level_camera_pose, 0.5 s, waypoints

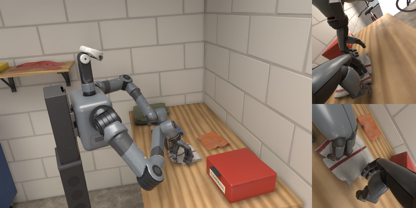R 89 811 1152, -16 94 -29, 90 26 35, 44, tips 17 17 123, 26 76 125, 6 77 124, -15 77 121. L 31 814 1287, 0 100 -1, -55 1 84, 41, tips 17 -18 124, 26 -73 125, 6 -76 125, -15 -74 122. Base. Camera 844, -2 37 93, 100 6 0
R522703538484594471590526535044t500500500i500500500m500500500r500500500 L508704572500600499445501584041t500500500i500500500m500500500r500500500 B500500500

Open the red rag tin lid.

R523697536488597479592519535044t500500501i500501500 L507703573500600499445500584044t500501500i500496499m500498500r500496499
